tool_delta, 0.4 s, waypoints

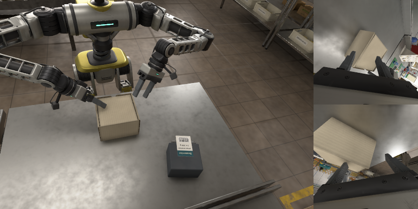R -187 653 566, 62 76 19, -69 42 59, 110. L 3 590 573, -38 80 -46, -60 -60 -54, 60. Base. Camera 745, 9 75 66, 99 -12 0

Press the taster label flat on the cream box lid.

R514463456499501521423 L579477498495520473500 B500500500
